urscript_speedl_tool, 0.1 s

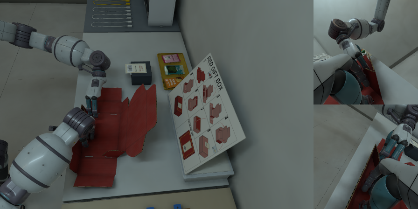R -238 927 531, 0 98 -20, 0 20 98, 24, tips 21 36 153, 30 79 154, 6 82 155. L -233 921 684, 1 91 -42, -2 42 91, 23, tips 22 -37 153, 30 -80 154, 5 -81 154. Base. Camera 953, 6 77 63, 100 -8 0

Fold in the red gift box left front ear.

speedl(in_tool([0.000, 0.000, 0.000, 0.00, 0.00, 0.00]), a=5) # right
rq_move(178) # right
set_thumb([0.000, 0.000, 0.000]) # right
set_index([-0.009, 0.010, 0.010]) # right
set_middle([0.000, 0.000, 0.000]) # right
speedl(in_tool([-0.003, -0.001, 0.009, 0.00, 0.00, 0.00]), a=5) # left
rq_move(201) # left
set_thumb([0.000, 0.000, 0.000]) # left
set_index([0.000, 0.000, 0.000]) # left
set_middle([0.000, 0.000, 0.000]) # left
set_base([0.000, 0.000, 0.00])
